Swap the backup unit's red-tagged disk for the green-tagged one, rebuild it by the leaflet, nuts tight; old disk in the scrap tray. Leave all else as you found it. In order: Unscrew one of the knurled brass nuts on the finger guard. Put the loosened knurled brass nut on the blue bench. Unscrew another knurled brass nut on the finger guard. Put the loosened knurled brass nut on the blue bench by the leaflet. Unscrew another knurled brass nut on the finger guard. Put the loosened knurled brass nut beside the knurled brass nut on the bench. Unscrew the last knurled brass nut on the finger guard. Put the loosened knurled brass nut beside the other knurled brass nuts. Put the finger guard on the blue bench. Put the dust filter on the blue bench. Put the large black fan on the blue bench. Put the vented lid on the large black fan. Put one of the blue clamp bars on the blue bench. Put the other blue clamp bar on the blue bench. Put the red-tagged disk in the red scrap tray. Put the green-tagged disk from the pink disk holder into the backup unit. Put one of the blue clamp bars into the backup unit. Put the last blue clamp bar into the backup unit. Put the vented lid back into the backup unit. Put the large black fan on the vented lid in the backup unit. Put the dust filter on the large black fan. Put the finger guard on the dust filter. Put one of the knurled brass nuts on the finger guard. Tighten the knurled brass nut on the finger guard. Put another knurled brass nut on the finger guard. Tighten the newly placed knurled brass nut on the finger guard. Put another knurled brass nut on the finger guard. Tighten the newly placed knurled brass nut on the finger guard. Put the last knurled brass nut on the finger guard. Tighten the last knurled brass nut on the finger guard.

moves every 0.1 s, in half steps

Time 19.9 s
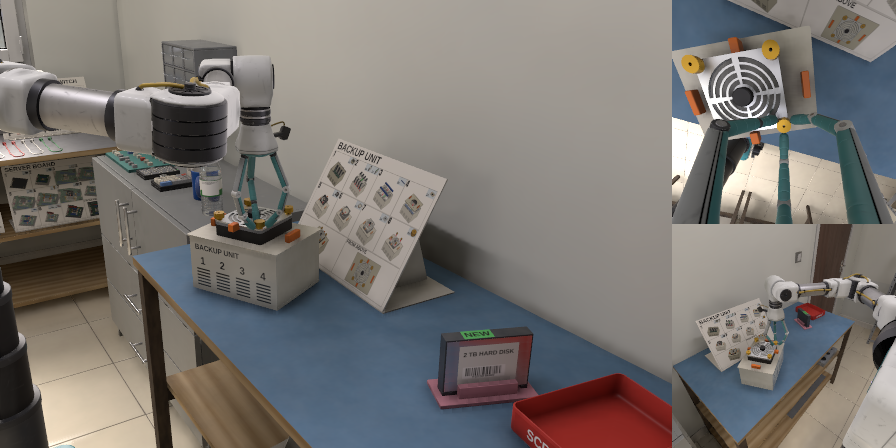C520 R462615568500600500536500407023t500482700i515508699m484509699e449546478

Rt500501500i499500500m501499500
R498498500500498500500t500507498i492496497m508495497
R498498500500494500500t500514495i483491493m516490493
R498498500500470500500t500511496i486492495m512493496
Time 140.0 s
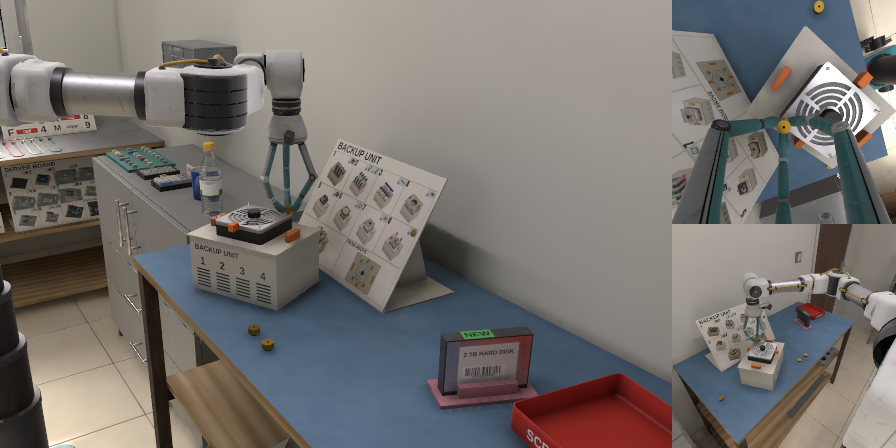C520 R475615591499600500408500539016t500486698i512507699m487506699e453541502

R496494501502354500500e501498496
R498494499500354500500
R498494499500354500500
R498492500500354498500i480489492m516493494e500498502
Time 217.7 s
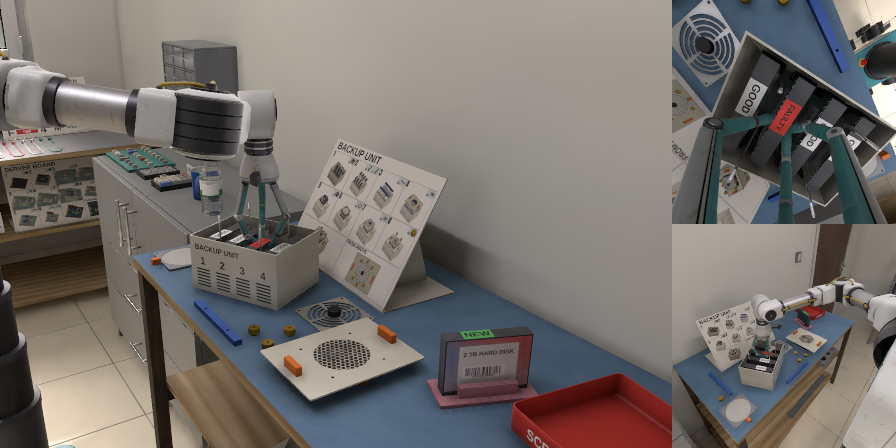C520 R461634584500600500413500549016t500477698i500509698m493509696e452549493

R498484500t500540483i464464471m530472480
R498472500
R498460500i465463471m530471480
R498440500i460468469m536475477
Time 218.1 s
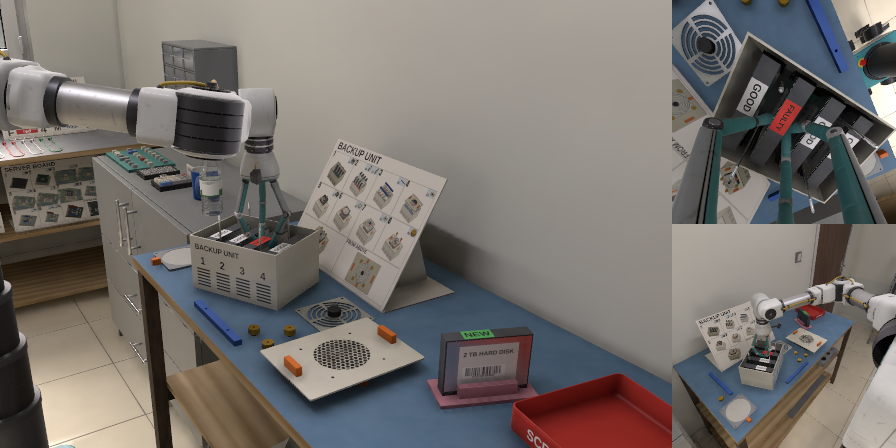C520 R461632584499600500413500549016t500476698i499508698m492508696e452548493

R498434499
R498416500
R498404500
R496392501
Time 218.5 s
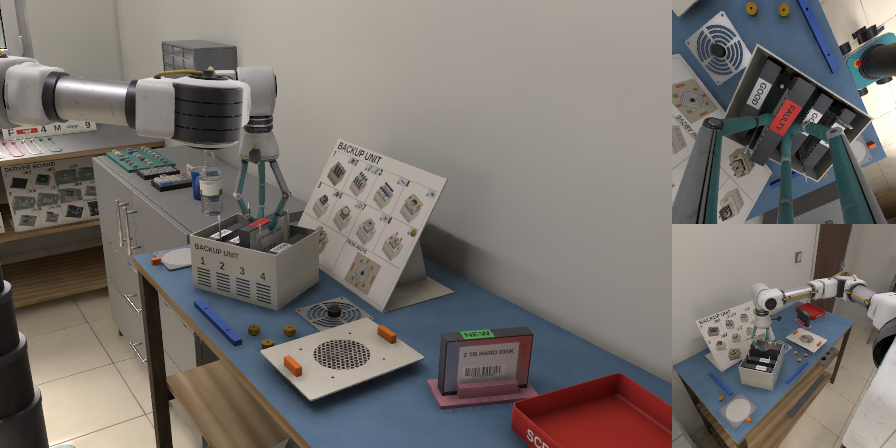C520 R461620584500600500413499549016t500476698i499509698m493509696e452543492

R496386501e501452496
R496388501e500450502
R496396501e500450498
R496408501
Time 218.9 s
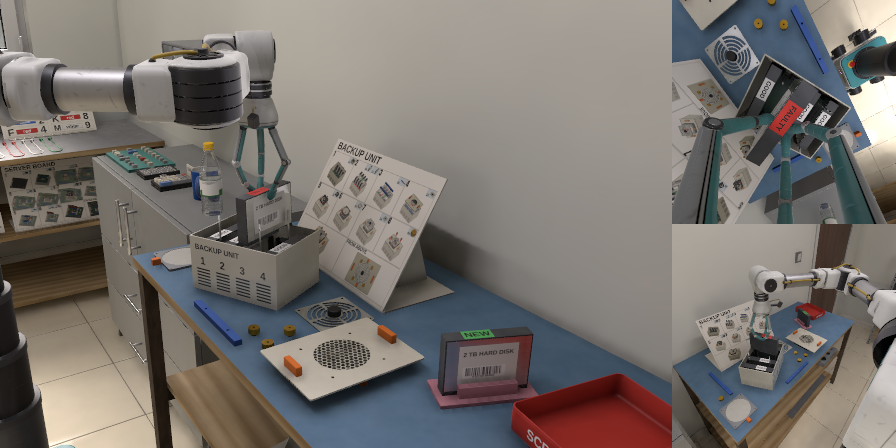C520 R462603584500600500413500549017t500476698i498508698m491508696e452535492

R496422501
R496438501
R496450501
R496462501
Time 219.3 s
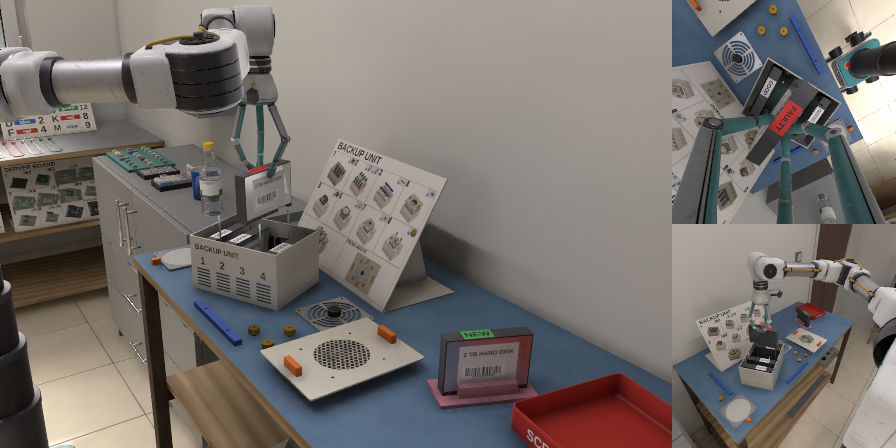C520 R462593584500600500413500549017t500476698i498508698m491508696e452530493

R496474501
R496484501
R496488501
hold
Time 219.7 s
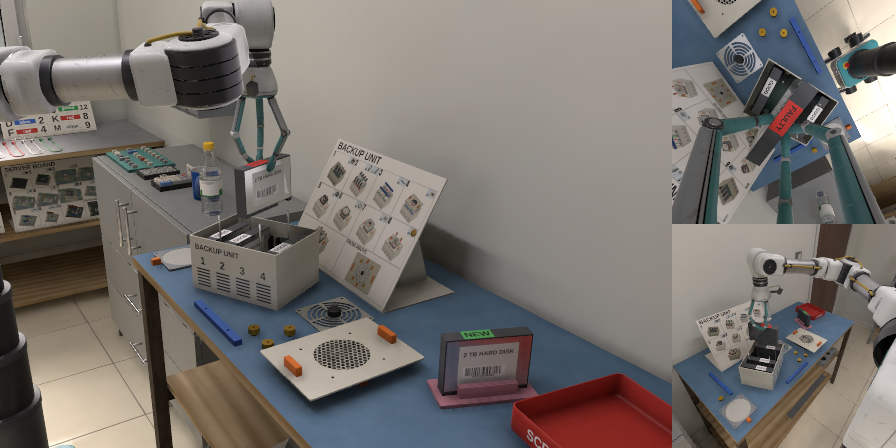C520 R462590584500600500413500549017t500476698i498508698m491508696e452529493

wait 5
R494494501
hold
hold
B500499500
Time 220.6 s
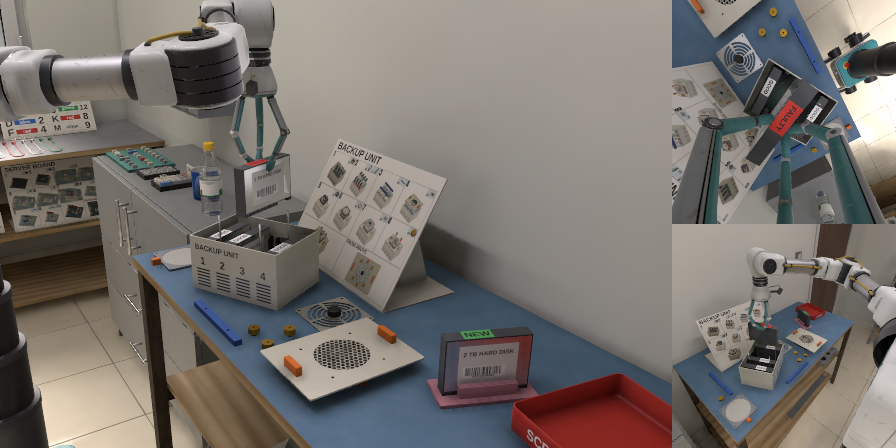C520 R461590584500600500413500549017t500476698i498508698m491508696e452529494

B500494500
B501486501
B501477501
B501470502
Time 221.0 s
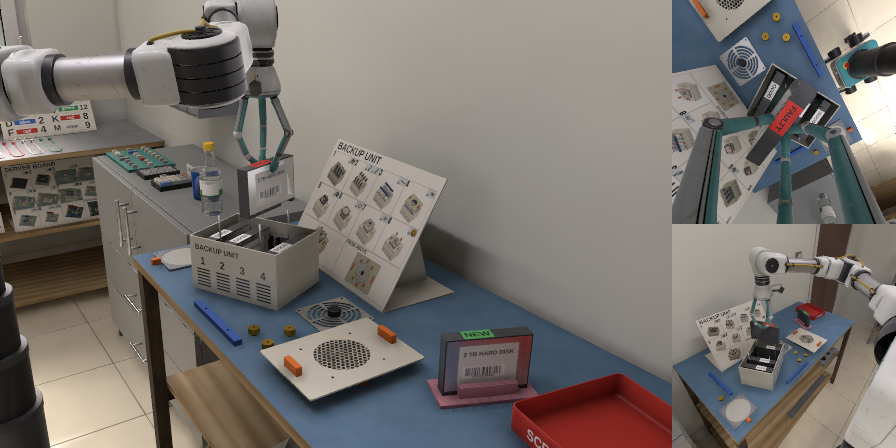C520 R464590580500600500413500549017t500476698i498508698m491508696e455529489

B501463502
B502456502
B502450502
B502445503
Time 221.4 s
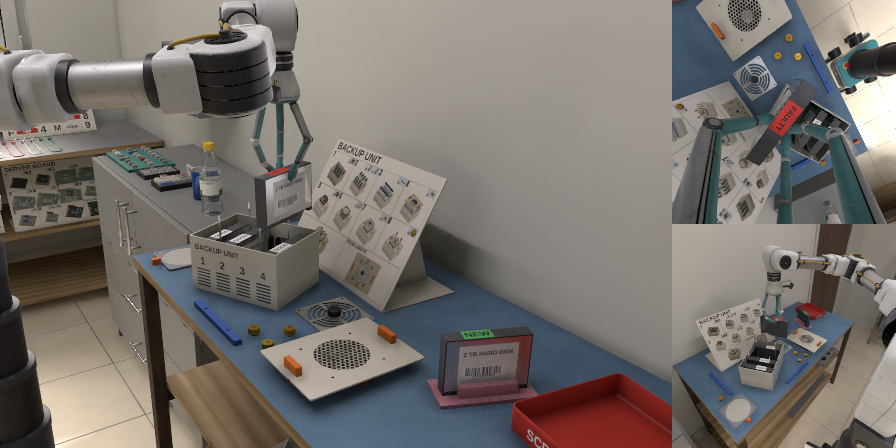C520 R475590565500600500413500549017t500476698i498509698m491508696e465529475

B502441503
B503437503
B503433503
B503430504
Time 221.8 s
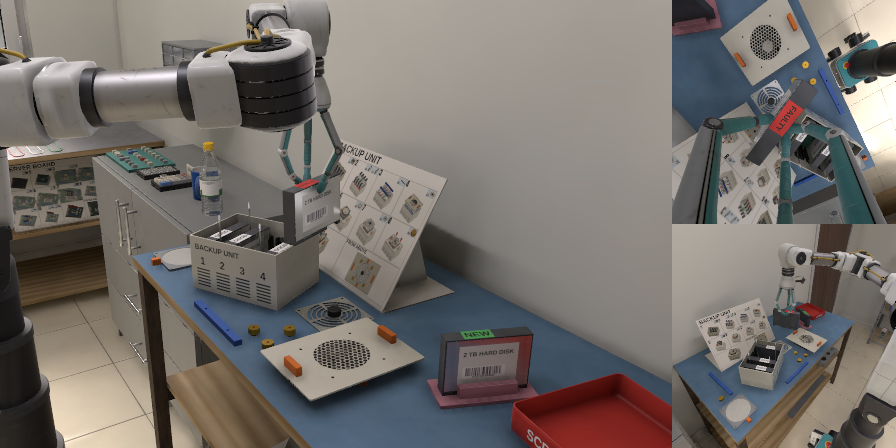C520 R490590544500600500412500548017t500476698i498508698m491508696e481529455

B503429504
B503429504
B503429503
B503430503
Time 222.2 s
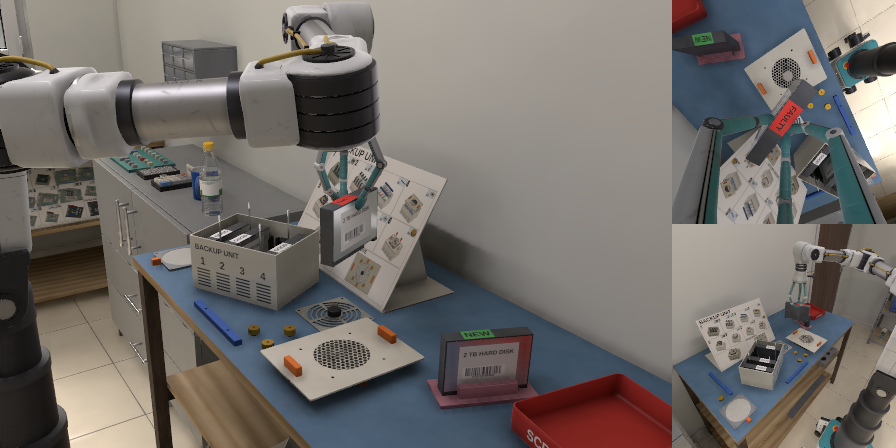C520 R507590521500600500412500547017t500476698i498508698m491508696e498529433

B503431503
B502434504
B502438503
B502443503
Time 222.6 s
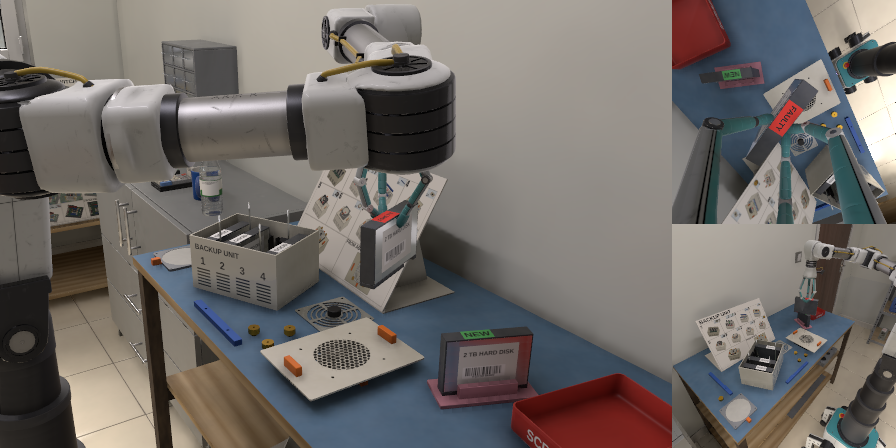C520 R523590500500600500411500546017t500476698i498508698m491508696e515529412

B503448503
B502453502
B502460502
B501467502
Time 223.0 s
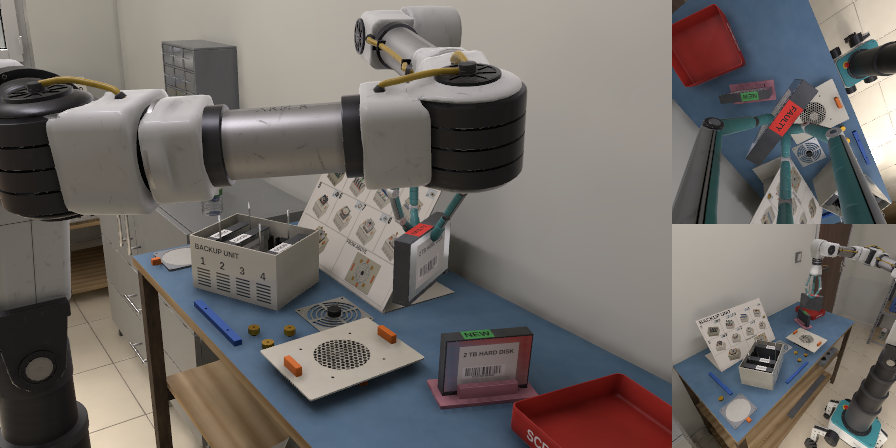C520 R534590487500600500411500545017t500476698i498508698m491508696e527529398

B501474501
B500481501
B501489500
hold
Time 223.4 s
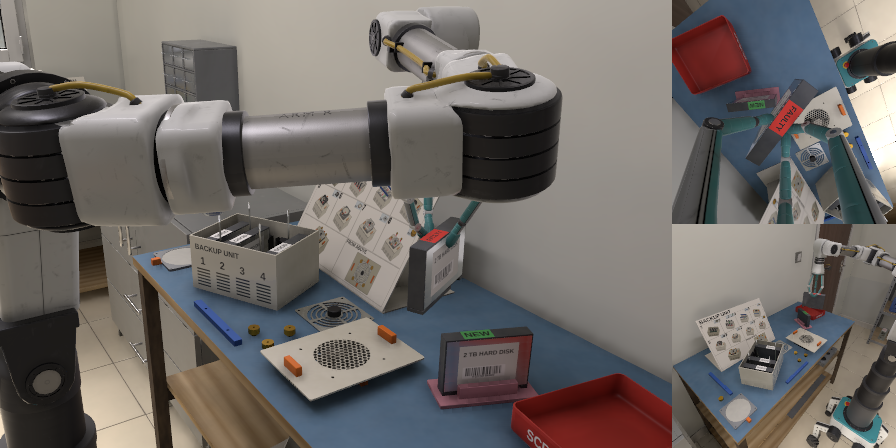C520 R538590481500600500411500545017t500476698i498508698m491508696e533529392

hold
hold
hold
hold
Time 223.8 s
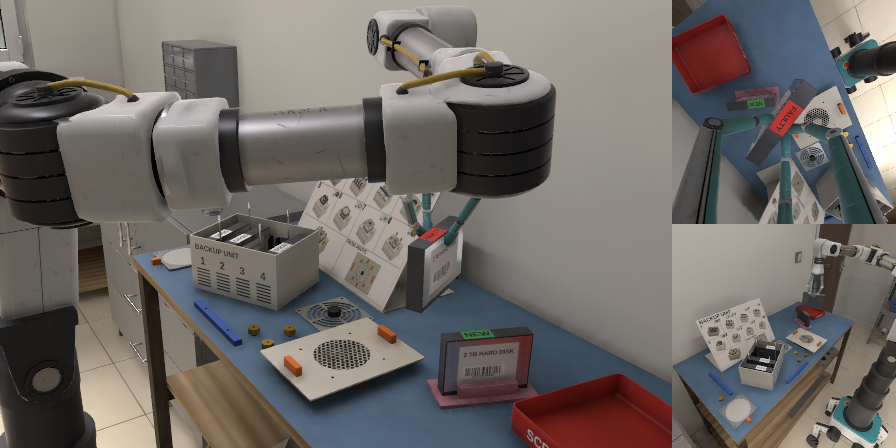C520 R537590482500600500411500545017t500476698i498509698m491508696e533529392

hold
hold
hold
hold
hold
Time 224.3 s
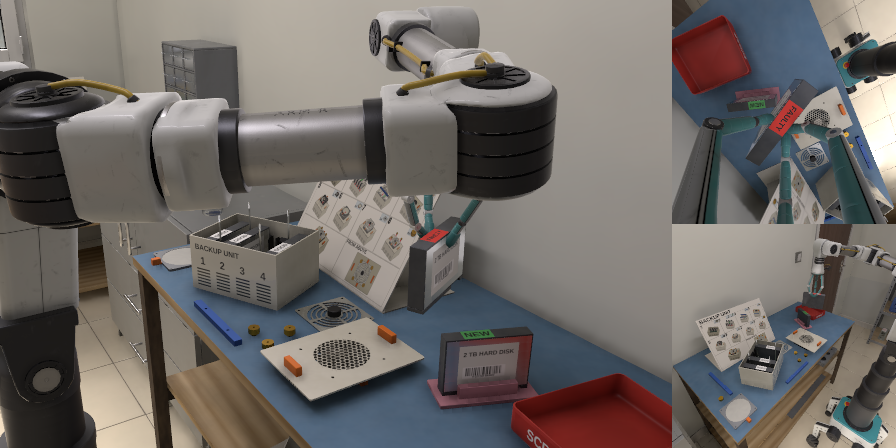C520 R538590482500600500411500545017t500476698i498509698m491508696e533529391

R511502493
R527510483
R548520471500502500500
R563528463
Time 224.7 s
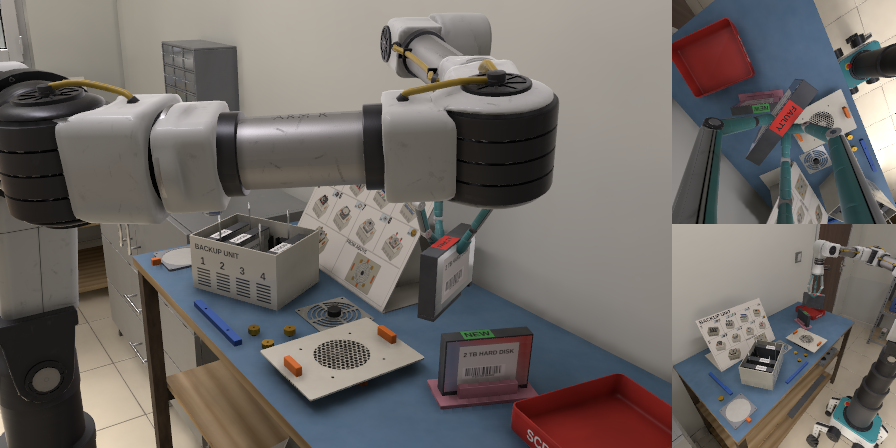C520 R543592479499600500411499546017t500476698i498509698m491508696e533530389

R581538454500504500500
R596546446
R608552439498504499500e495524464
R614556436498504499500e497524472
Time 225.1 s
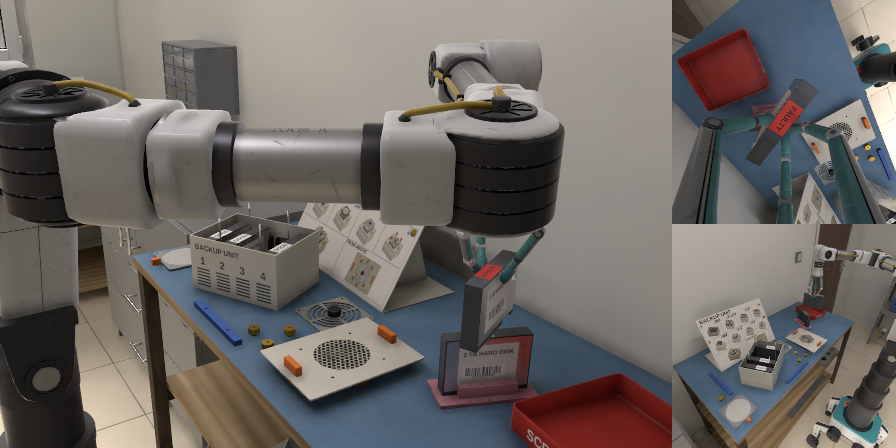C520 R556600472499600500412499547017t500476698i498508698m491508696e532535383

R614560436e496524476
R612566436500504498500e498528486
R608566439500504498500e498528492
R599566443e501530506
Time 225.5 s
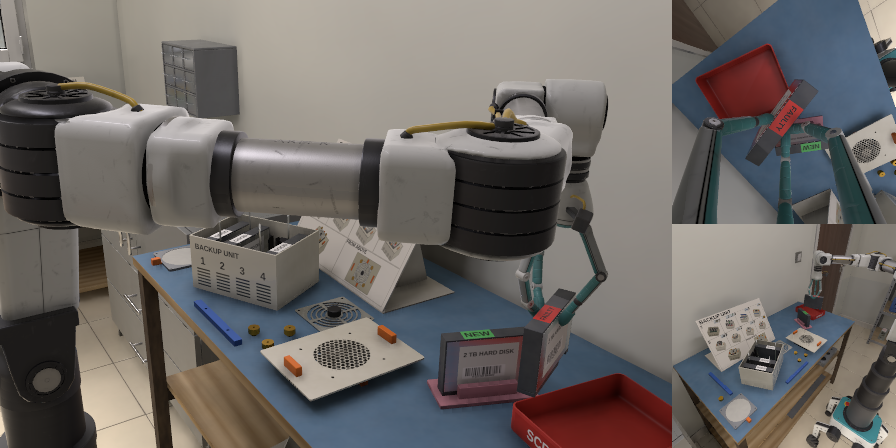C520 R578612460498600499413499549017t500476698i498508698m491508696e532538381

R585560451e500528508
R571550461500502498500e502524514
R552536470e501518512
R536524478500502498500e501514512
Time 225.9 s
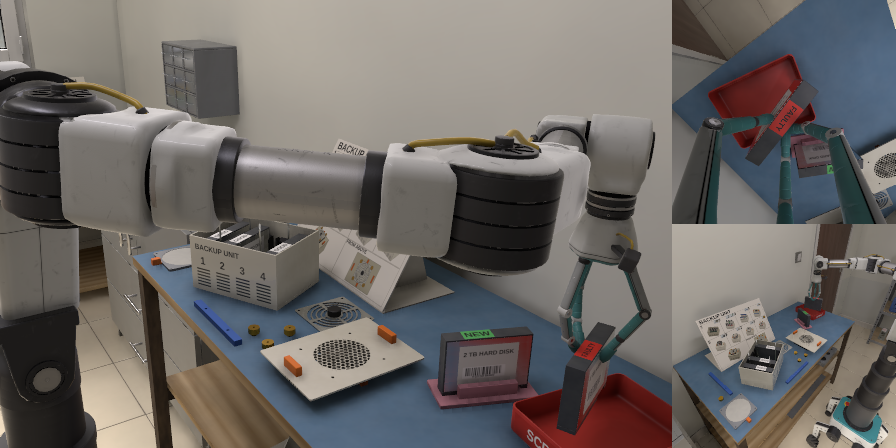C520 R589622453498600499414499550017t500476698i498508698m491508696e532542382

R521512486e503508512
R511504493e502504510
hold
hold
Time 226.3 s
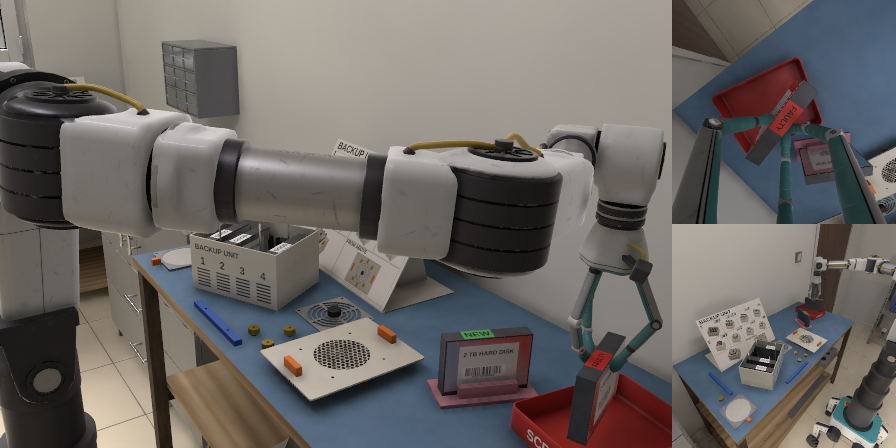C520 R592624452498600499414499550017t500476698i498508698m491508696e532543383

hold
hold
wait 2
R498492499
hold
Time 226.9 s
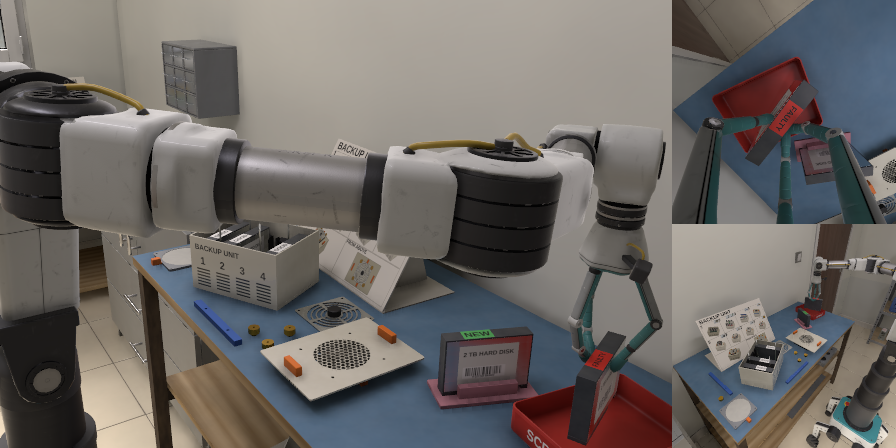C520 R592624452499600499414499550017t500476698i498508698m491508696e532543383

hold
hold
hold
R494500500
R492508500
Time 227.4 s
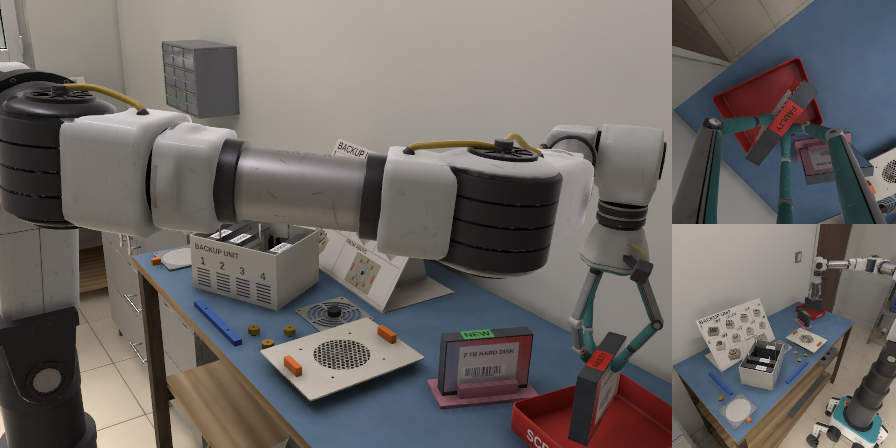C520 R592624452499600499414499551017t500476698i498508698m491508696e532543383

R488518501
R486524503498500500500
R488532503
R490536502
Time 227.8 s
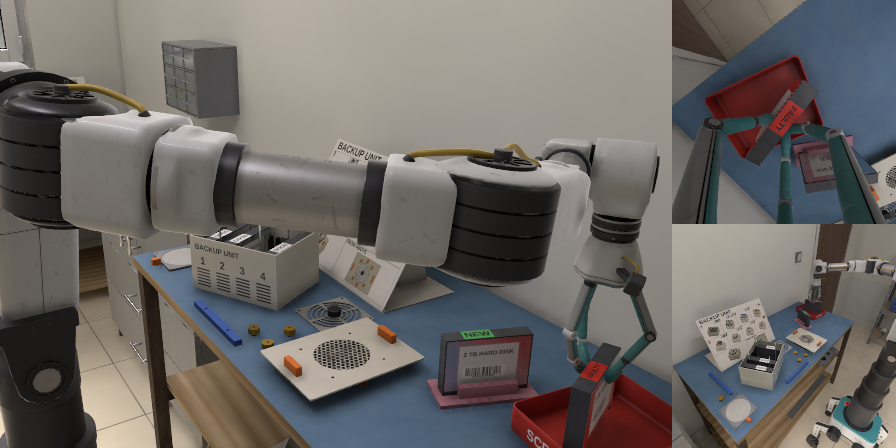C520 R591629452498600498414499550017t500476698i498508698m491508696e532545383

R494538501498498500500
R494534501
R496528499
R496520501
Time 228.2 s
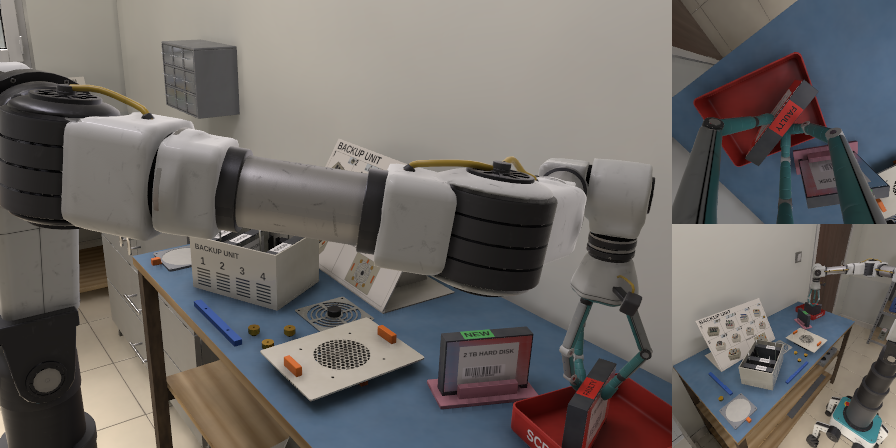C520 R591636452498600498413499550017t500476698i498508698m491508696e532548385

R496514499
R496510499
R496510501
hold
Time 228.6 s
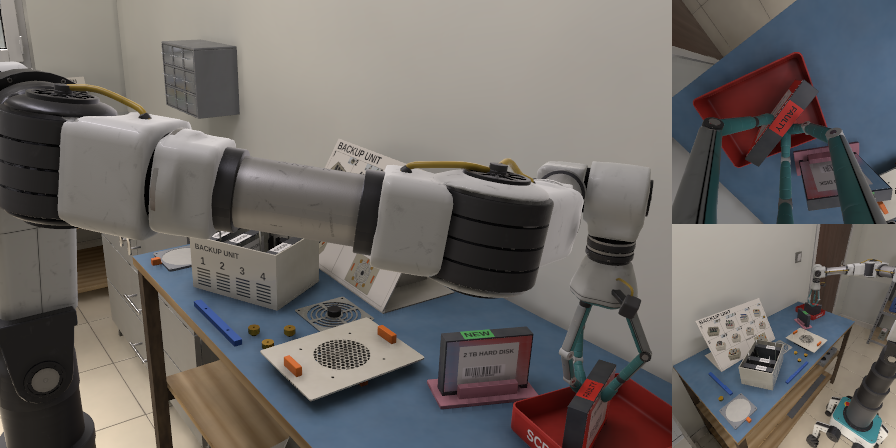C520 R591636452498600498413500550017t500477698i498509698m492508696e532549385

hold
Rt500521494i479483488m520487491
R496506499t500501500i499500500m500500501
R496504499t500499500i501500500m499500500
R496500499t500499500i501500500m499500500
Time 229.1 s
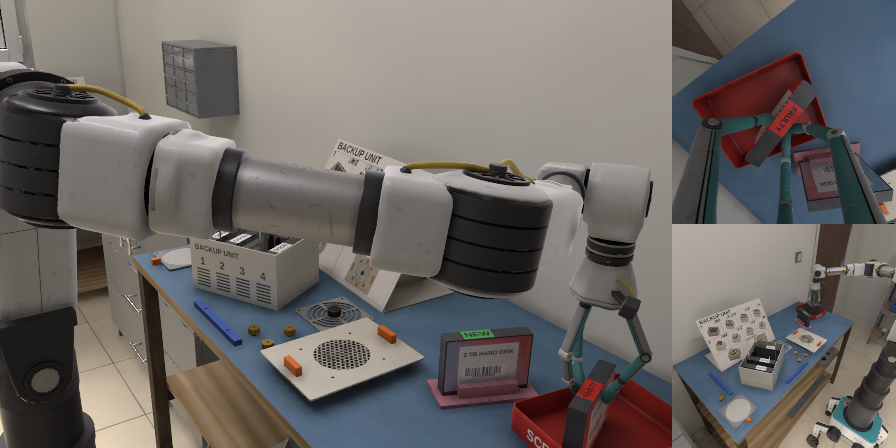C520 R591637452498600498413499550021t500474698i500510699m489510697e532549385

R496496501t500499499i501500499m500500499
R496488499t500498500i502500500m499500500
R496482499t500491500i514503500m490504501
R496474501t500485501i528508500m484507502
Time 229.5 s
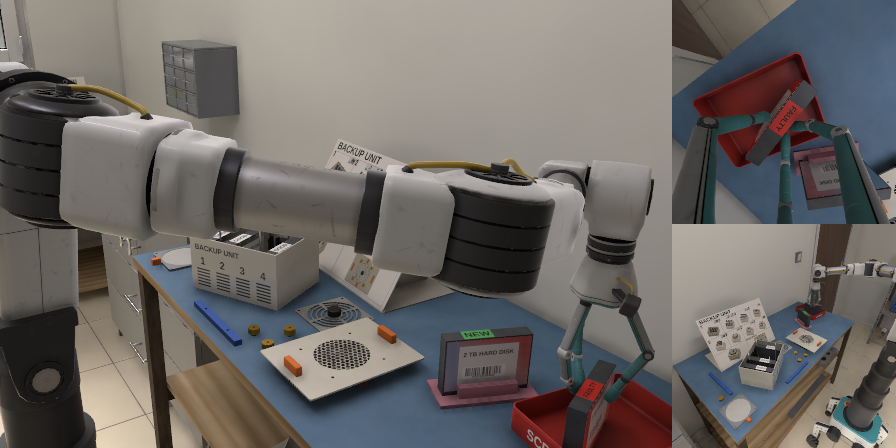C520 R591635452498600498413499550034t500467698i509513698m483512697e532549385

R494462501500502500500t500490501i529508500m486506502e502482500
R491456506500506500500t500497501i515504501m492503502
R482460517500514498500t500502501m496501501
R471472532500522498500t500504500
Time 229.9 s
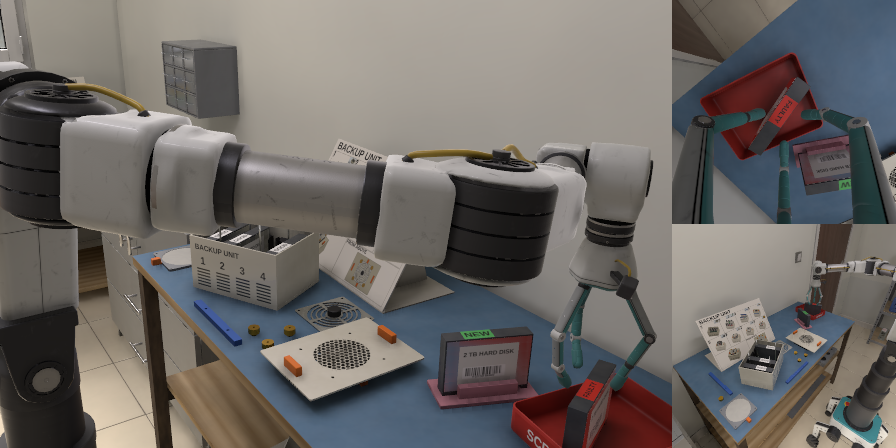C520 R589630454498600498416500554059t500461700i531518699m471517699e532546384

R457480550500534498500t500504500i499499500
R447482567501546498500t500504500
R431484586501560498500t500502500
R422488599501570498500e506500548
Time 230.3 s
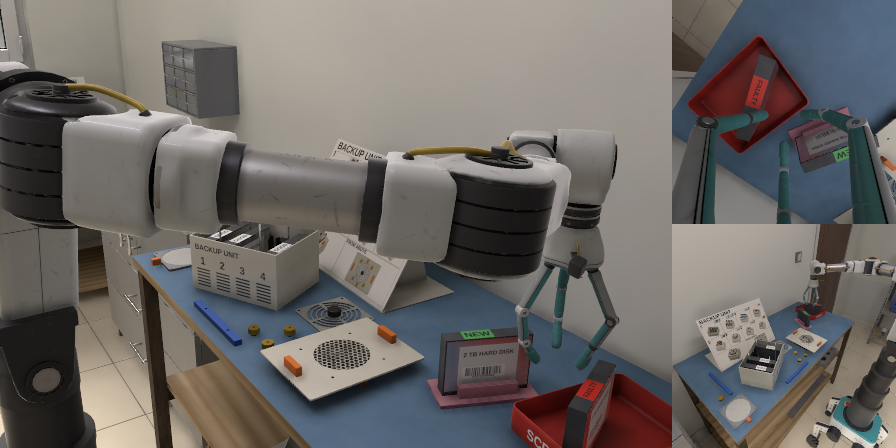C520 R581627465499600499433501574056t500466700i530518699m471517699e532546387

R417492604502574500500
R419494603502572500500
R428494589502564500500
R438496574502554500500
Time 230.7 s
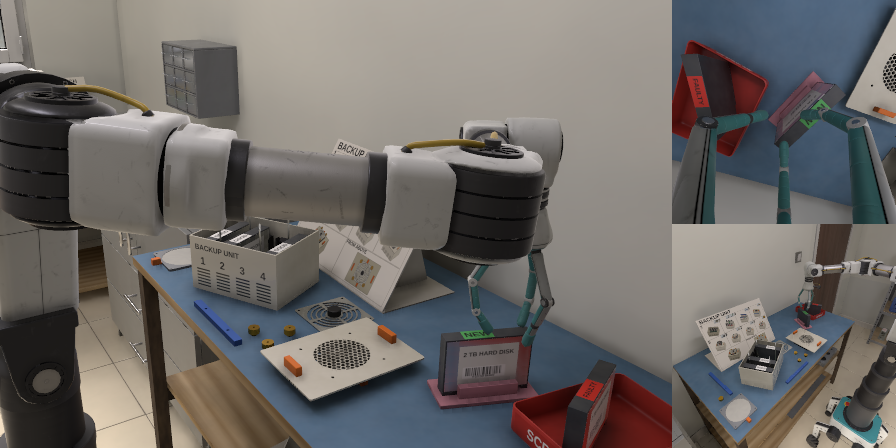C520 R569627481500600499466501594056t500466700i530518699m471517699e533546396

R454496555502540500500
R467498540502530500500
R478498526500518500500
R486498516500512500500
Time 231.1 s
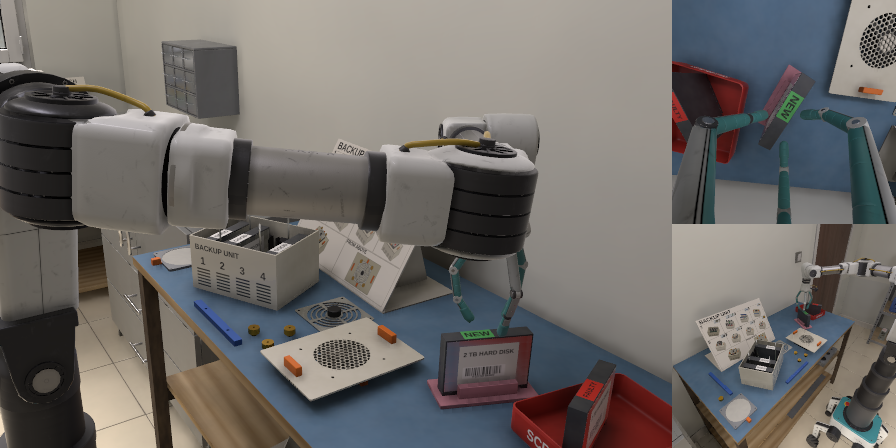C520 R564627487500600500482500598056t500466700i530518699m471517699e533547400

hold
hold
hold
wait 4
R498500500
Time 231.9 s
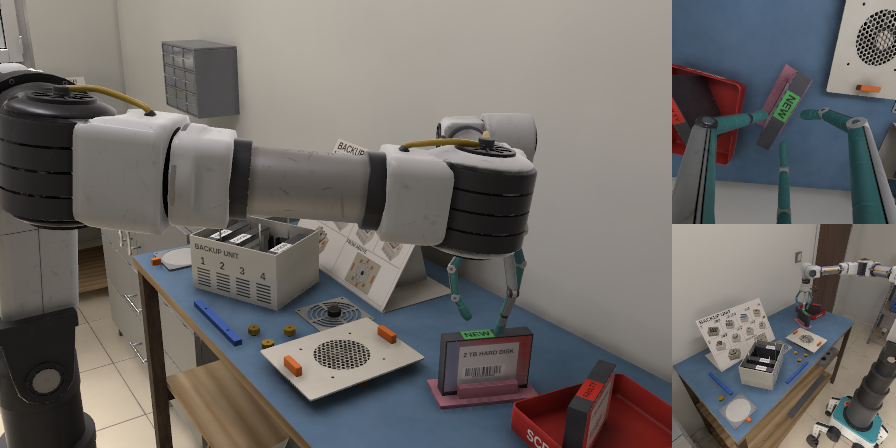C520 R563627488500600500484500599056t500466700i530518699m471517699e533547401

hold
hold
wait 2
R491496496
R486498493
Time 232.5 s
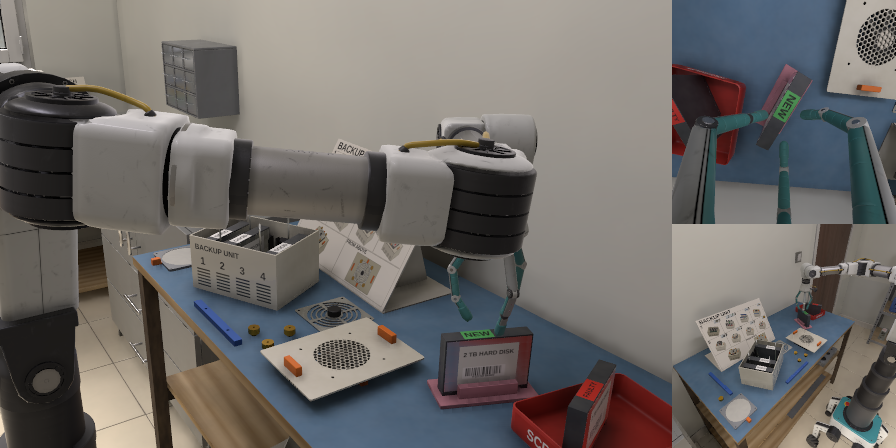C520 R563627488500600500484500599056t500466700i530518699m471517699e533548401

R485504491
R488512495
R493522498e500504498
R496528499e498508500
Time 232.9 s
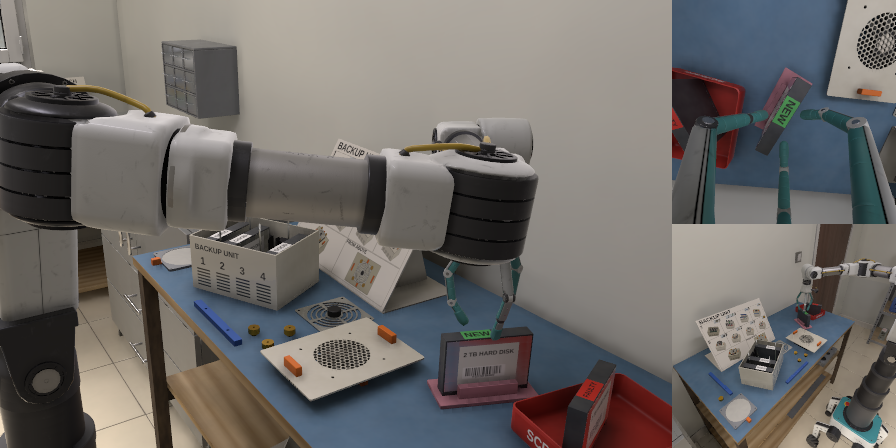C520 R562629487500600500484500599056t500466700i530518699m471517699e533548400

R496528499
R496524499
R496520501
R496514501
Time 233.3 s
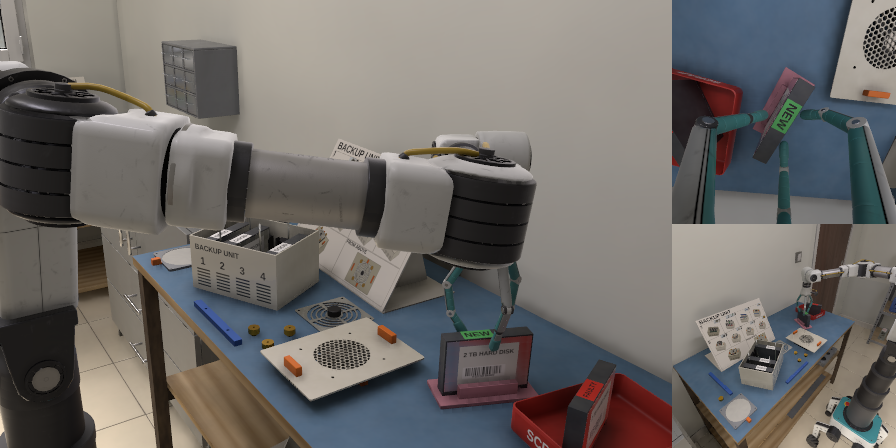C520 R562633487500600500484500599056t500466700i530518699m471517699e532550400

R496508501
hold
hold
hold
Rt500503500i498498500m502499500
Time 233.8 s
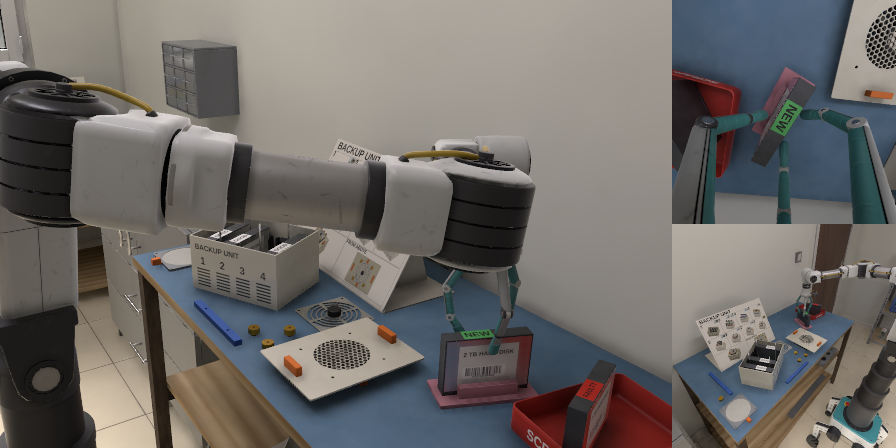C520 R561635487500600500484500599056t500466700i530518699m471517699e532550400

Rt500505500i496497500m504498500
Rt500505500m504498500
Rt500505500i496498500m504498500
Rt500505500i496498500m504498500
